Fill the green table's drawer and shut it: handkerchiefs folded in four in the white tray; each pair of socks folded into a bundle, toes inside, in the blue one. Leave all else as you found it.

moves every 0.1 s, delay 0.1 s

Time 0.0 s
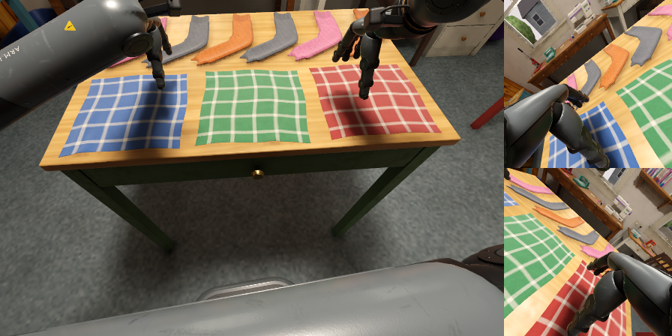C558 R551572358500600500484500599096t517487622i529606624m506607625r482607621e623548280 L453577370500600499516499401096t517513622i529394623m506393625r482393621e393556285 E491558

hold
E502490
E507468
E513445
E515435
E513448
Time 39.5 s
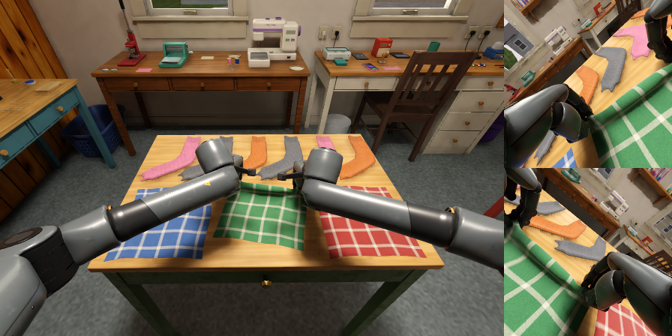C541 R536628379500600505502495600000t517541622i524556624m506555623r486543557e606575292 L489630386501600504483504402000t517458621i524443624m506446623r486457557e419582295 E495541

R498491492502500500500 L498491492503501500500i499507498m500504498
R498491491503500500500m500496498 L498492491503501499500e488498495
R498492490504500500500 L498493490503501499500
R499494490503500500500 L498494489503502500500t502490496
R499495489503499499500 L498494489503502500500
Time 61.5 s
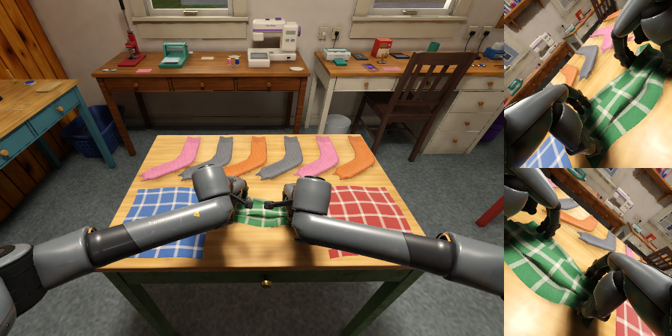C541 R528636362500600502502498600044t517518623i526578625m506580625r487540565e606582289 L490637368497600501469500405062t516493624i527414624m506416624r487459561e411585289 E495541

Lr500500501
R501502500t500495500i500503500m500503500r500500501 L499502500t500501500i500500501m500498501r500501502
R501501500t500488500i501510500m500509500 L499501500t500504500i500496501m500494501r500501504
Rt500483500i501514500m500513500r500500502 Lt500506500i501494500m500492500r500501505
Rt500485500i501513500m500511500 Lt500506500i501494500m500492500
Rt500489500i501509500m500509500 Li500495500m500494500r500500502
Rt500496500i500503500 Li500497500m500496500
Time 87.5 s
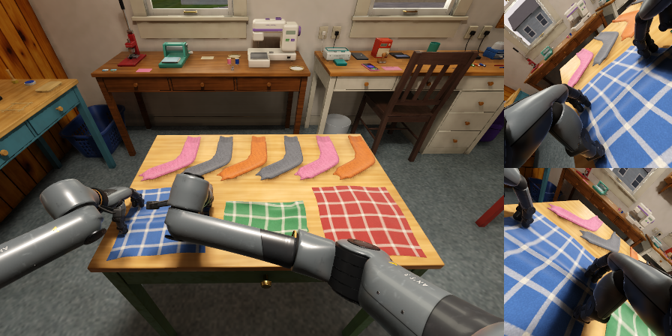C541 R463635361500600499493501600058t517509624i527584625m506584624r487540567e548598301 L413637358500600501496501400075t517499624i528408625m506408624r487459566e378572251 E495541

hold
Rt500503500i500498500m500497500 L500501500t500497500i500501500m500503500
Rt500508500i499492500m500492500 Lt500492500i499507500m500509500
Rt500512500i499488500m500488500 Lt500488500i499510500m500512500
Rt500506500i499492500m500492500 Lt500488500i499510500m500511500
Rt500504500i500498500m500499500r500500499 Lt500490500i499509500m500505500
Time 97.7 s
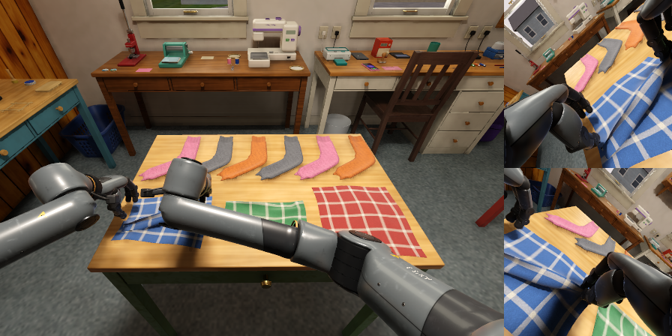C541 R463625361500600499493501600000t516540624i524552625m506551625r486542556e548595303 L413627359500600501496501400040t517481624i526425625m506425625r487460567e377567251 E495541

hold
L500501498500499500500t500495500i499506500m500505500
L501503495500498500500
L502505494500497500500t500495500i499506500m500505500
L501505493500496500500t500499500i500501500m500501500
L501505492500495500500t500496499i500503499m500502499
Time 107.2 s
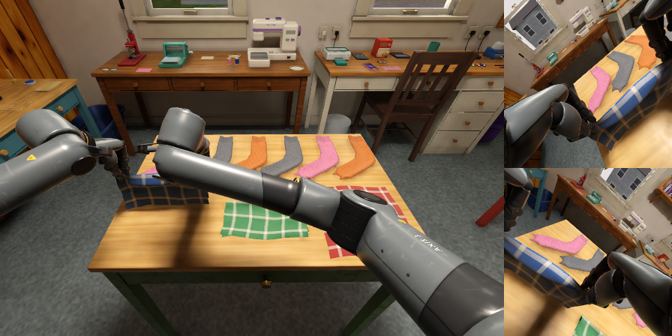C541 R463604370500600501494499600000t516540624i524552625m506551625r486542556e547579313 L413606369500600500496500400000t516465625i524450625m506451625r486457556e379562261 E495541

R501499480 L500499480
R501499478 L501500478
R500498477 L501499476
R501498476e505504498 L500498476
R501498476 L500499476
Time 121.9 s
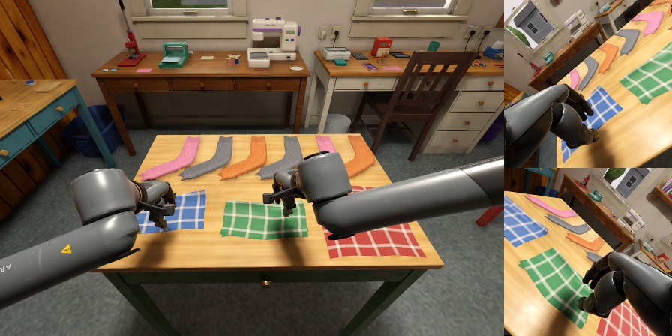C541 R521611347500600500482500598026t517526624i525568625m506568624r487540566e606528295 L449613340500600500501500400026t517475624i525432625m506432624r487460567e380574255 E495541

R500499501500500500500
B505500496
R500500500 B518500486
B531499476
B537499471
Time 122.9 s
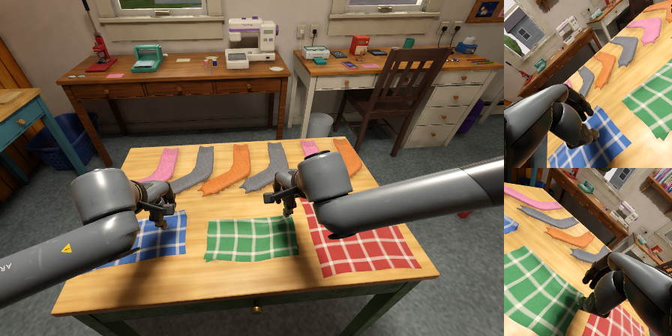C541 R521610347500600500482500598026t517526624i525568625m506568624r487540566e606528296 L449613340500600500501500400026t517475624i525432625m506432624r487460567e380574256 E495541

hold
hold
hold
hold
hold
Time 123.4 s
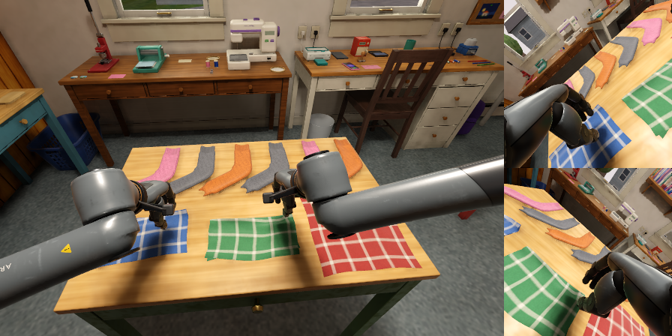C541 R521610347500600500482500598026t517526624i525568625m506568624r487540566e606528295 L449613340500600500501500400026t517475624i525432625m506432624r487460567e380574256 E495541

R500500500
R501501501 L501501501
R507500501 L508500501
R513500500 L516499500
R518500500 L522499500
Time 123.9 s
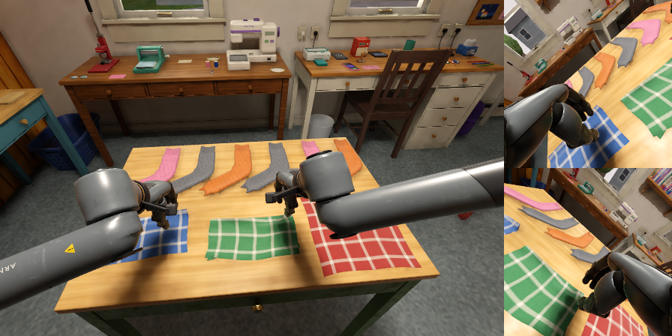C541 R523610347500600500482500598026t517526624i525568625m506568624r487540566e607528294 L452613340501600500501500400026t517475624i525432625m506432624r487460567e381575256 E495541

R521500501 L525500501
R523501501 L527501501
R524501500 L529501501500499500500
R525501500500501500500 L531501501
R527502501 L532500501
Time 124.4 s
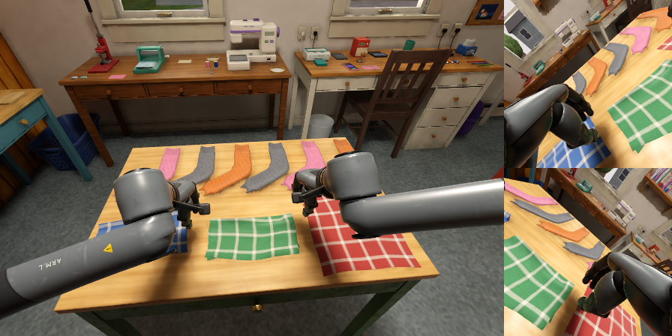C541 R536611347500600500482500598026t517526624i525568625m506568624r487540566e616529283 L468613341500600500502500400026t517475624i525432625m506432624r487460567e391583269 E495541

R528502502 L533501502
R528502502 L534502502e524507524
R529503502 L535502502e526506524
R529503502500501499500 L536502502500499500500e528506523
R529504502 L536503502
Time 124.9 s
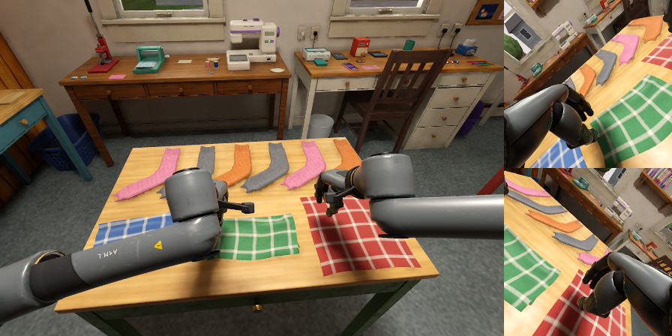C541 R550612348500600500483500599026t517526624i525568625m506568624r487540566e620529274 L484614342500600500502500400026t517475624i525432625m506432624r487460567e401586280 E495541

R529504502 L536503502
R529505501 L536504503
R529505502 L536504503
R529505502500501500500 L535504503501499499500
R527506502 L534504503e529499513
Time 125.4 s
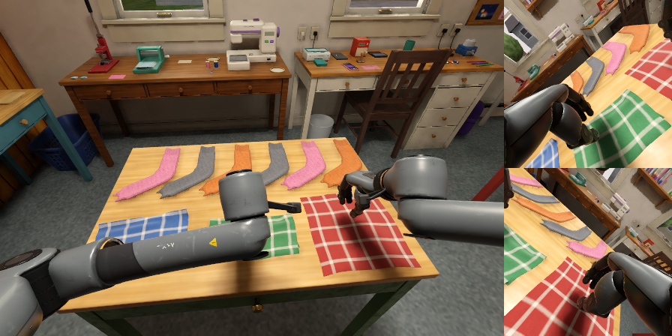C541 R566615350500600500484500599026t517526624i525568625m506568624r487540566e624529262 L506616343500600500503500400026t517475624i525432625m506432624r487460567e421590291 E495541

R527506503 L534505504
R526506503 L534506504500500500500
R526507503500501500500 L533506504
R524507503 L532505504
R524507503 L530506504
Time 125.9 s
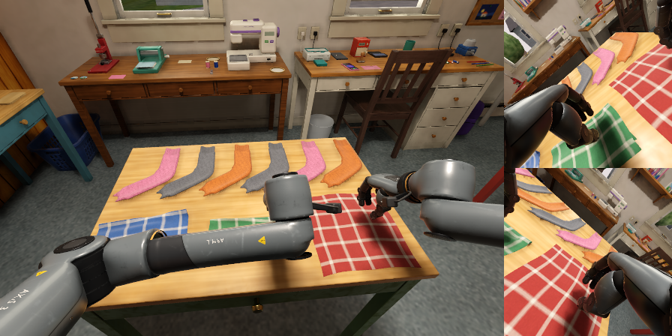C541 R580619351500600500485500599026t517526624i525568625m506568624r487540566e625530258 L524619345500600500503500400026t517475624i525432625m506432624r487460567e438589297 E495541

R522506503 L528506504
R521507503 L527506504e525495504
R520507503 L526506504e524494504
R518510503 L524509504500499499500e522496502
R516512502 L522512504
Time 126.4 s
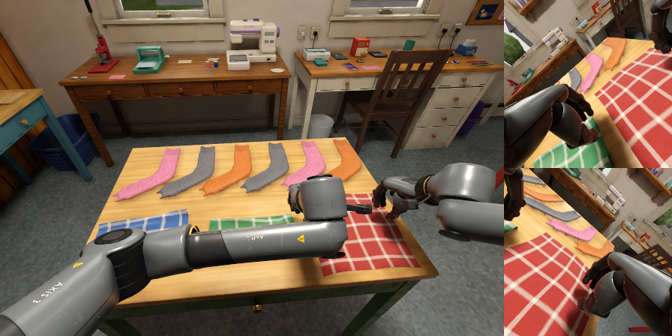C541 R591623353500600500485500599026t517526624i525568625m506568624r487540566e625530257 L538623348500600500504500400026t517475624i525432625m506432624r487460567e451587299 E495541

R514513502 L520514504
R513513502 L518515503501500500500
R512513502 L515514503
R510511502 L513513502e511495500
R506509501 L508510501e506492503
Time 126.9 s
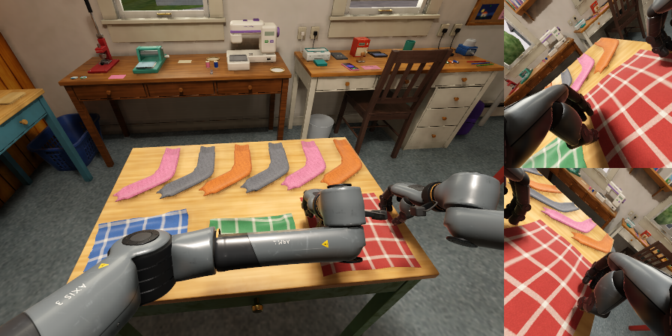C541 R598630354500600499485500599026t517526624i525568625m506568624r487540566e625531260 L548631349500600501504501400026t517475624i525432625m506432624r487460567e460586298 E495541

R502507500 L502507500e501494504
R499506500 L500507500e499498502
R499507500 L499508500
R500509500 L500508500
R500509500 L500509500
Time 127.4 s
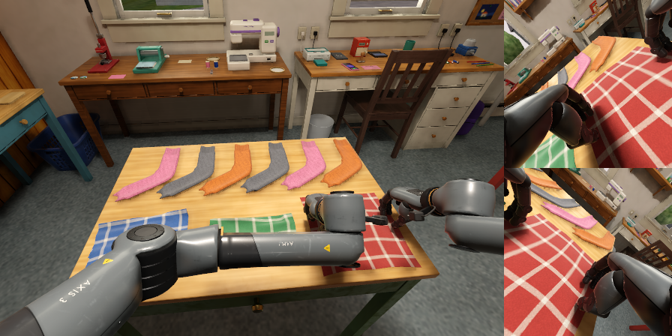C541 R599634354500600500485500599026t517526624i525568625m506568624r487540566e625533262 L548635350500600501504501400026t517475624i525432625m506432624r487460567e461585298 E495541

R500508500 L500508500
R499506500e499500505 L500506499
R500504499 L499505499t500499499
hold
L500505501
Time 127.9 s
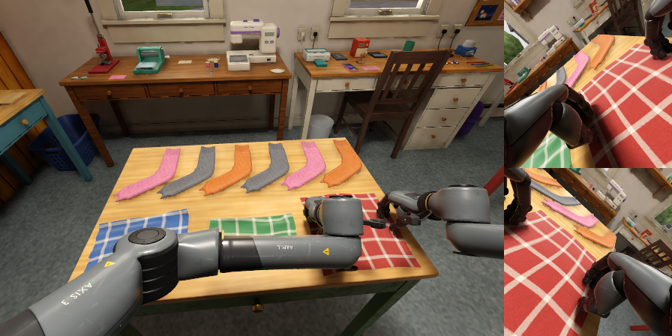C541 R599636355500600500485500599025t516526623i525568625m506568624r487540566e625533264 L549637350500600501504501400024t517473623i525432625m506432624r487460567e461585298 E495541

Lt500501500
hold
R500501500
R500499500i500499500 Lt501501501
R501497500
R501497500
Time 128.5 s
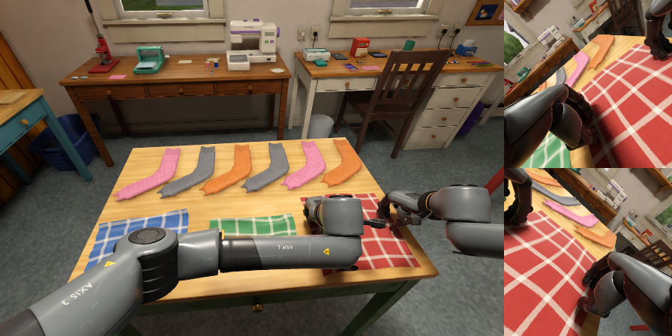C541 R599636354500600500485500599025t517526623i525567625m506568624r487540566e625533263 L549637350500600501504501400025t516474623i525433625m506433624r487460567e461585298 E495541

R501498498
R500500497
R500502498i500501500
R500505500
R500506501
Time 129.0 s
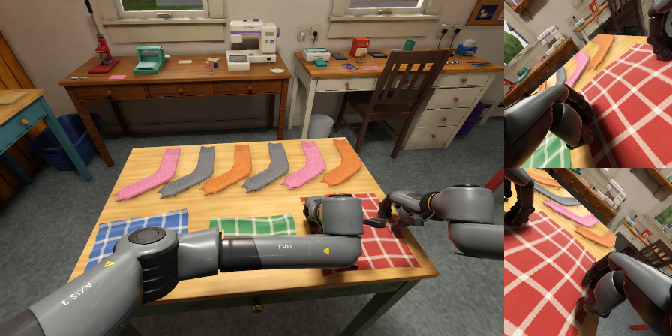C541 R599636353500600500485500599025t517526624i525568625m506568624r487540566e625533263 L549637350500600501504501400025t516474623i525433625m506433624r487460567e461585298 E495541

R500506501
R501505500
R501505500
L500505501
Rt501501500
Rt501502500i500498500m500499500 Lt501499500i500503500m500502500
Rt501505500i500495500m500496500 Lt500496500i499505500m500504500
Li499506500m500505500
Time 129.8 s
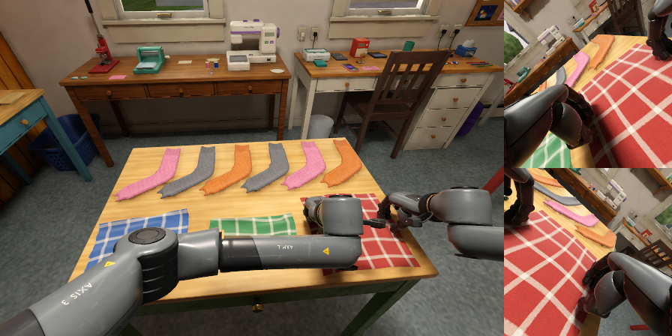C541 R599636354500600500485500599024t516526623i525566625m506567624r487540566e625533263 L549637350500600501504501400022t517473623i525435625m506434624r487460567e462586298 E495541

Ri500495500m500496500 Lt500496500i499506500m500505500
R501506502t501505500i500495500m500496500 L499505502t500495500i499506500m500505500
Rt501505500i500495500m500496500 Lt500495500i499506500m500505500
Rt501501500i500495500m500496500 Lt500494500i499506500m500505500
R501506502i499495500m500496501 Lt500493499i499507499m500505500
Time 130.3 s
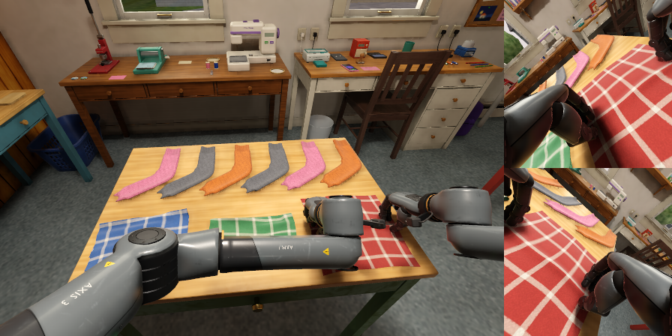C541 R599636354500600500485500599015t516528624i525559625m506560624r487540566e625533264 L549637350501600501504501400011t517470624i524444625m506442624r487460567e462586299 E495541

Ri499495500m500496501 Lt500492499i499507499m500505500
Ri499494500m500495500 Lt501492499i499506499m500505500
Ri499494500m500494500 Lt501493499i500505499m500505500
Ri499494499m500494500 Lt501493499m500505500
R502506500i500495499m500494500 Lt500492500m500505500
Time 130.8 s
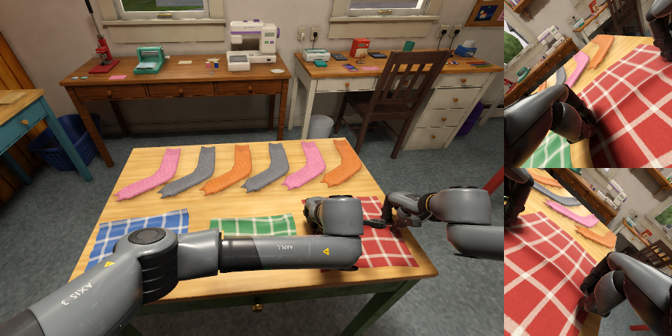C541 R599636354500600500485500599010t515526624i524552625m506554625r487540566e625533264 L549637350501600501504501400000t516466624i524451624m506449625r487460567e462586299 E495541

Rt501503500i500498500
Rt502510498i500497499m500498498 Lt500491499
Rt503518495i499493497m500495496r500500497 Lt501489498i500499500
Rt503524493i499490496m500492495 Lt502484495i500504499m500507497r500500498
Rt503520494r500500497 Lt503476491i499508497m500510494r500500497
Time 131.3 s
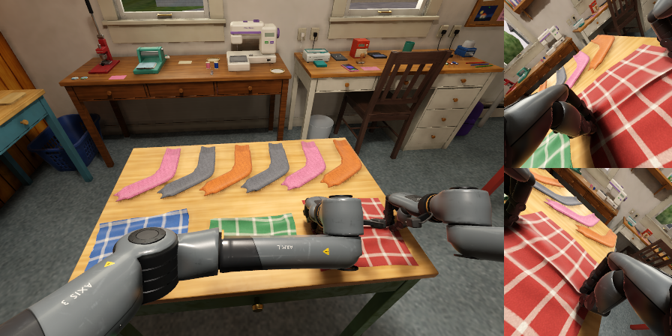C541 R599636353500600500485500599000t516532623i523545623m506546622r487540564e625533264 L549636350500600501504501400000t516463625i524451624m506451626r487460567e461586299 E495541

Rr500500497 Lt503474489i499511496m500512493
Rt503520494r500500497 Lt502475490r500500497
Rr500500497 Lr500500497
Rm500494497r500500497 Lr500500497
Lr500500497
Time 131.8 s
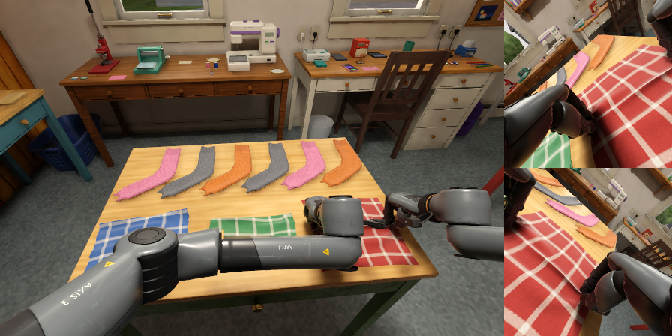C541 R599636353500600500485500599000t515533623i523547624m506546623r487540560e625533264 L549636350500600501504501400000t517461625i523453624m506451625r487459562e462586299 E495541

Rr500501498 Lr500500497
hold
Rm500493497r500501499 Lr500499497
Rr500501499
Rr500501499
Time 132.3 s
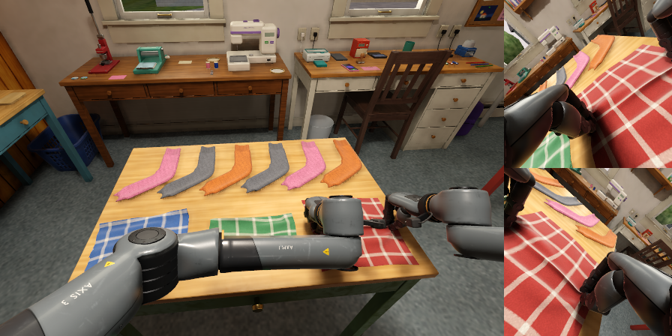C541 R599636353500600500485500599000t515533623i523546624m506546623r487541558e625533264 L549636350500600501504501400000t517461625i523453624m506451625r487459558e461586299 E495541

Rt504520494r500501499 Lr500499499
Rr500501499
Lr500499499
Rm500493496 L499505502
Rt504520493 L499498502
R503505502 L500491502
L501491502
hold
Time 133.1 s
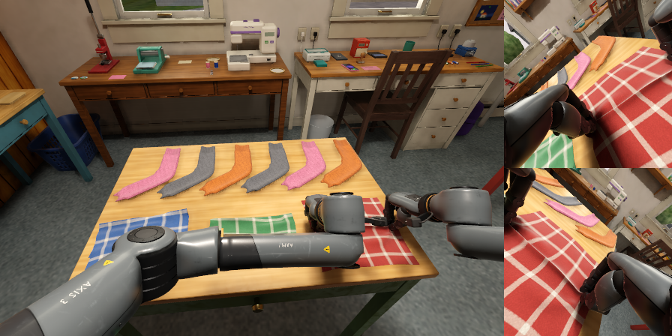C541 R599636353500600499485500599000t515533623i523547624m506546623r486543556e625533263 L549634350500600501504501400000t517461625i524453624m506451625r486457556e461585299 E495541

L500500502
hold
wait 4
L500502502
L500503503
hold
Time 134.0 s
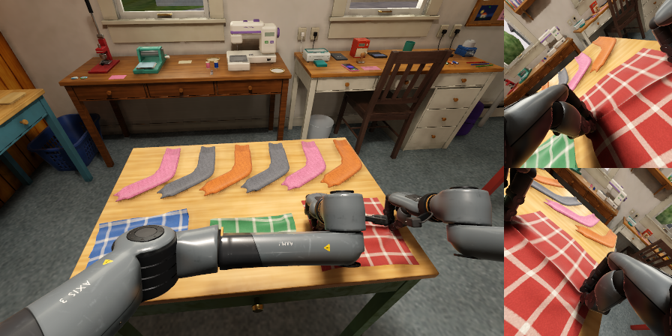C541 R599636353500600500485500599000t515533623i523547624m506546623r486543556e625533263 L548634350500600501504501400000t517461625i524453624m506451625r486457556e461585299 E495541

hold
L501501501
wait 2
R503504501 Lt502480492i500505498m500508495r500500501
R503501501 L501500501t501494497i501494501m500496498r500501505
R503498501 L501499501t500510499i501484502m500484500r500504507
R503495501 L500498501t500515499i502481501m500483500r500502507
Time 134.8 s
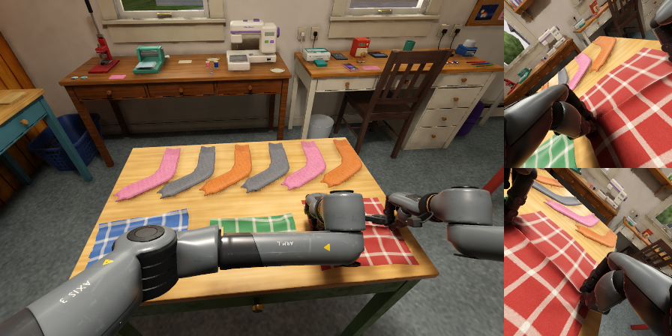C541 R599636353500600499485501599000t515534623i523547624m506546623r486543556e625533262 L548634350500600501504501400000t517461623i524447626m506446624r487459560e461585298 E495541

R502492500 L500497500t500515500i502483500m500484501r500500506
R501490498 L499496499i501490499m500492500r500499504
R501490499 L500497499t500503500
R501491499 L500498500
R501491499 L500498500
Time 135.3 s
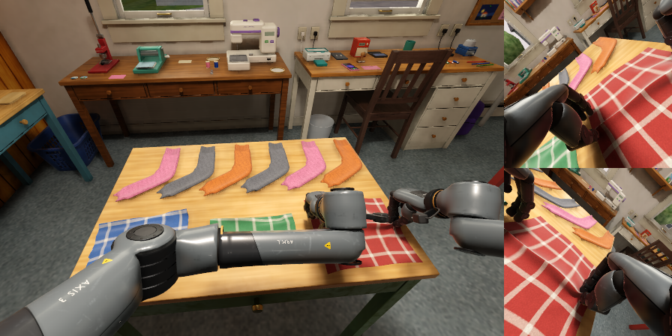C541 R600632352500600500485500599000t515534623i523547624m506546623r486543556e625531259 L548632350500600501504501400029t517476623i526431625m506431625r487459567e461584299 E495541

R501491499 L500497500
R500492500 L500497500
R500494500
R500497499 L500499500
hold
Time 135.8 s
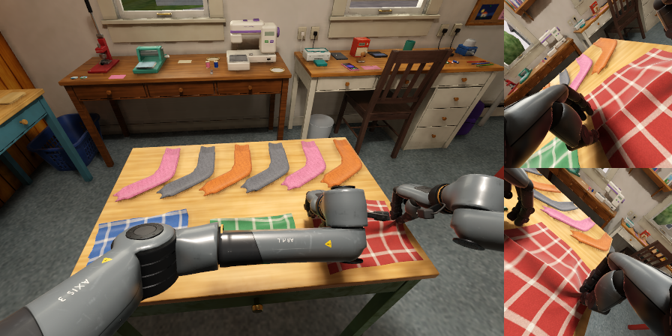C541 R600628352500600500485500599000t515534623i523547624m506546623r486543556e625530256 L548631350500600501504501400029t517476623i526431625m506431625r487459567e461584299 E495541

R500499500
hold
R500500500
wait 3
L499499498
hold
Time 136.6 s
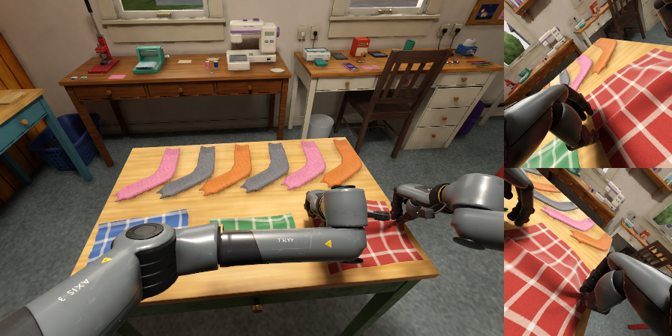C541 R600628352500600500485500599000t515534623i523547624m506546623r486543556e625530256 L548631350500600501504501400029t517476623i526431625m506431625r487459567e461584299 E495541

hold
hold
L502501500
L504502499
L506502498e505495501
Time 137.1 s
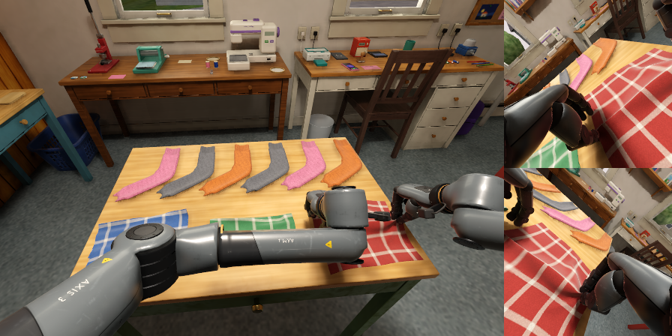C541 R600628352500600500485500599000t515534623i523547624m506546623r486543556e625530256 L549631349500600501504501400029t517476623i526431625m506431625r487459567e461584299 E495541

L507502498e506492503
L507502498e505492503
L506503498e504493503
L503503499e502493503
L500504500e500495502
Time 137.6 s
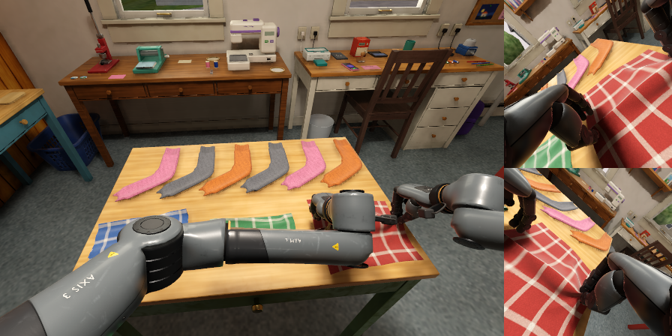C541 R600628352500600500485500599000t515534623i523547624m506546623r486543556e625530256 L552632348500600501504501400029t517476623i526431625m506431625r487459567e464580300 E495541

L499506500e500495502
L500507500e500495502
L500507500e500495502
L500507500e500496502
L499506500e499496502
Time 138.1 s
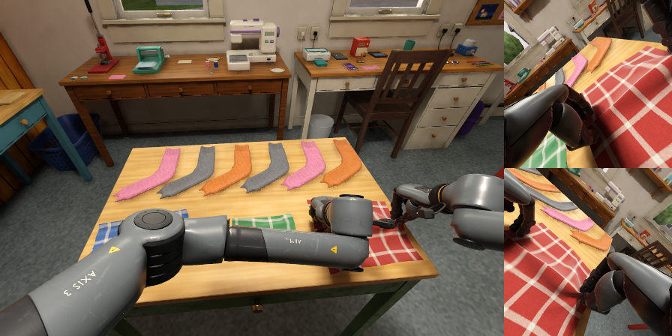C541 R600628352500600500485500599000t515534623i523547624m506546623r486543556e625530256 L552636349500600501504501400029t517476623i526431625m506431625r487459567e464578301 E495541

L499505500e500495502
hold
hold
hold
Lm500501500
Lt500494500i499506500m500505500
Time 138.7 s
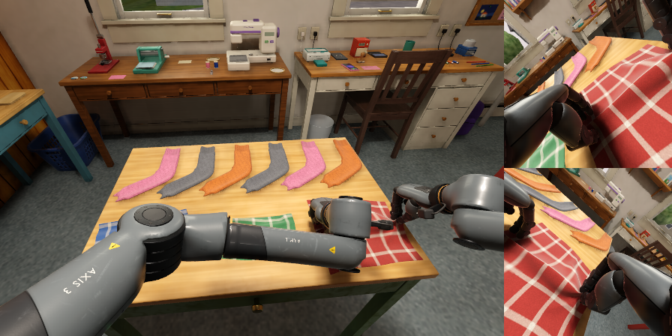C541 R600628352500600500485500599000t515534623i523547624m506546623r486543556e625530257 L552637349500600501504501400029t517476623i526431625m506431625r487459567e464576302 E495541

L500503500
Lt500495500i499506500m500505500
Lt500495500i499506500m500505500
Lt500495500i499506500m500505500
Lt500494500i499507500m500505500
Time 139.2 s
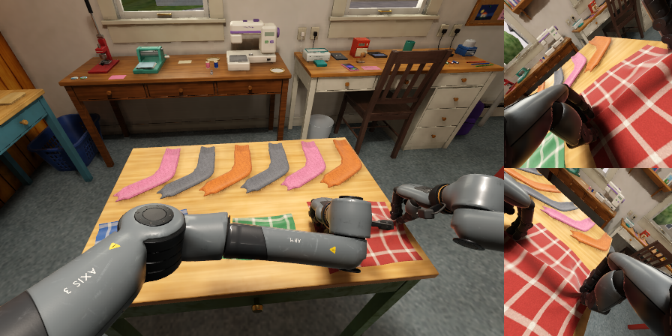C541 R600628352500600500485500599000t515534623i523547624m506546623r486543556e625530257 L552637349500600501504501400018t516473624i525439625m506438625r487459567e464576302 E495541

Lt500493500i499507500m500506500
Lt501493500i499507500m500505500
Lt501492499i499507499m500506500
Lt501491499i499507498m500506500
Lt500491499m500506500
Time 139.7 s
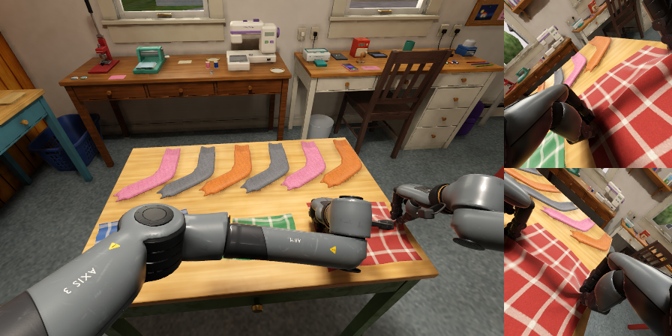C541 R600628352500600500485500599000t515534623i523547624m506546623r486543556e625530257 L552637349500600501504501400001t517466624i524450625m506447625r487459567e464576302 E495541

Lm500506499
Lt500495499i500501500m500502499
Lt501487496i500505498m500505497r500500499
Lt502480493i499509497m500508496r500500497
Lt503476490i499512495m500510494
Lt503476491m500510495r500500497
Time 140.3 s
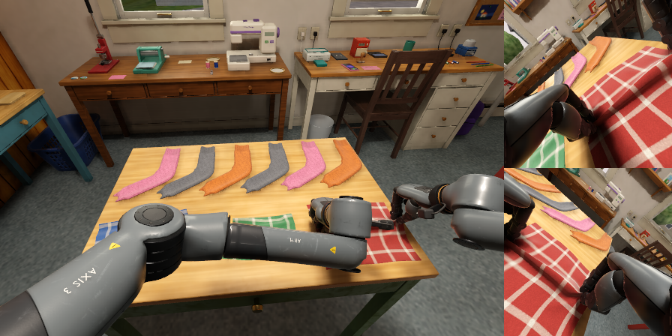C541 R600628352500600500485500599000t515534623i523547624m506546623r486543556e625530257 L552637349500600501504501400000t516463624i524450625m506451624r487459564e464576302 E495541

Lt503477491r500500497
hold
Lr500500497
Lr500500497
hold
Lr500499497
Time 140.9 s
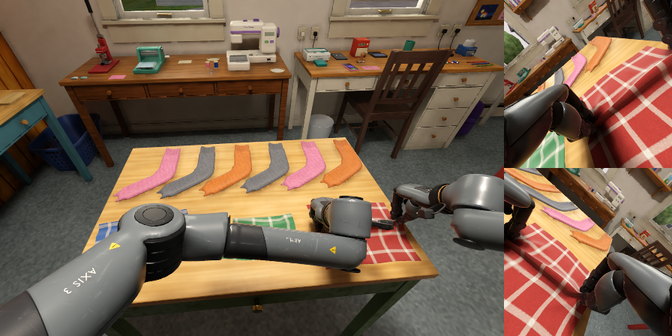C541 R600628352500600500485500599000t515534623i523547624m506546623r486543556e625530257 L552637349500600501504501400000t516464624i524450625m506451624r487459559e464576302 E495541

hold
hold
Lr500499499
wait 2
R500498502 L499500500
R499495504 L498496499
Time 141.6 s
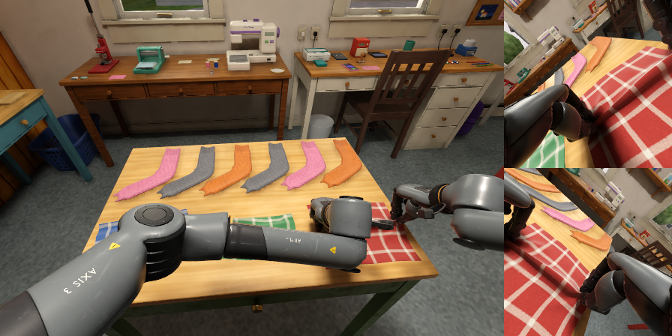C541 R600628352500600500485500599000t515534623i523547624m506546623r486543556e625530257 L552637349500600501504501400000t516464624i524450625m506451624r486458556e464576302 E495541

R499493505 L497492500
R499491505 L497489500
R499490505 L497487500
R499490505 L497486500
R499489505 L497486501
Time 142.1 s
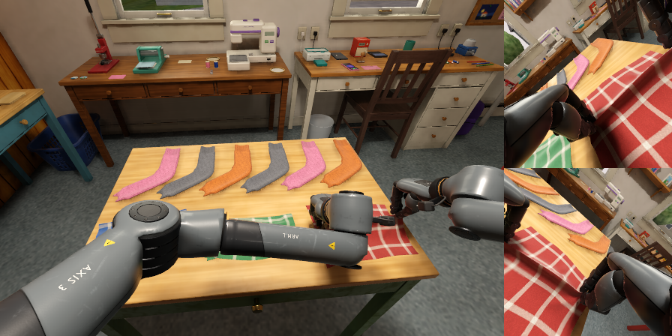C541 R599624355500600500485500599000t515534623i523547624m506546623r486543556e625530257 L551631349500600501504501400000t516463624i524450625m506451624r486458556e462574303 E495541

R499487505 L497486502
R499487505 L496484503
R499487505 L496483503e496490505
R499487506 L496483505
R499487507 L496483507
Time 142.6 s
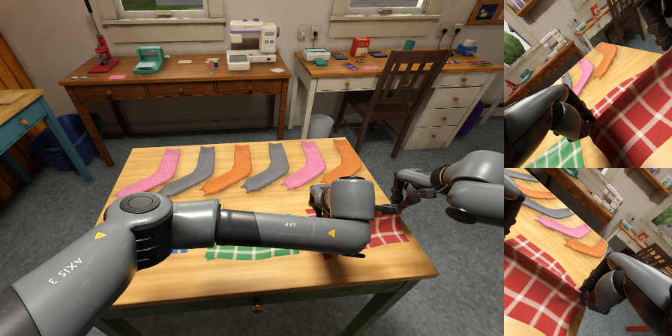C541 R599618357500600499485500599000t515534623i523547624m506546623r486543556e625529256 L550624350500600501504501400000t516463624i524450625m506451624r486458556e460571305 E495541

R500488507 L496483508
R499489508 L496484509
R499490509 L496485510
R500491510 L496487510
R500492511 L497488511
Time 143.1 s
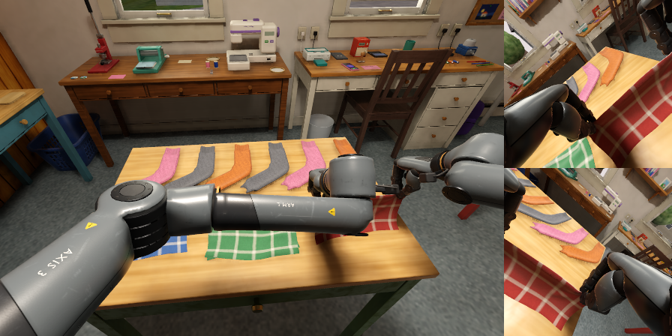C541 R598612361500600499485501599000t515534623i523547624m506546623r486543556e625528258 L548615354500600501504501400000t516463624i524450625m506451624r486458556e459567306 E495541

R500492511 L497489512
R500492511 L497490513
R500493512 L497491513
R500494512 L497492514
R501495513 L497492514
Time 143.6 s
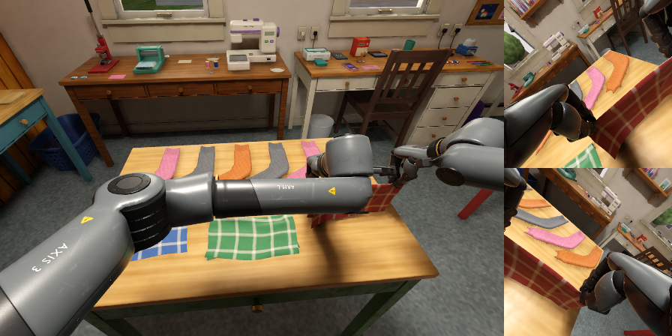C541 R597608367500600499485501599000t515534623i523547624m506546623r486543556e624528262 L547609360500600501504501400000t516463624i524450625m506451624r486458556e460564307 E495541

R501496512 L498493514
R501496512 L498494514
R501496511 L498495514
R501497510 L498496513e504492501
R501498509 L498497512
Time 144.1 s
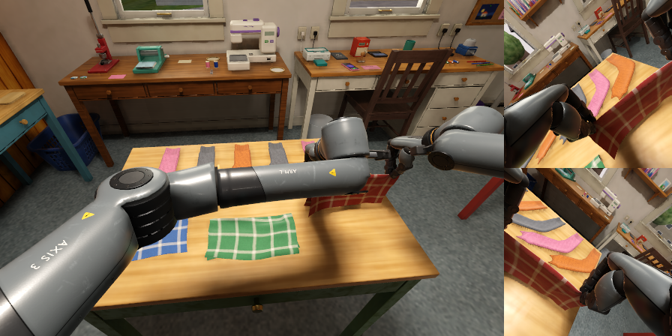C541 R596605374500600499485501599000t515534623i523547624m506546623r486543556e622528268 L547606368500600501504501400000t516463624i524450625m506451624r486458556e463560307 E495541

R501498508 L498498510
R501499505 L498499506
hold
hold
hold
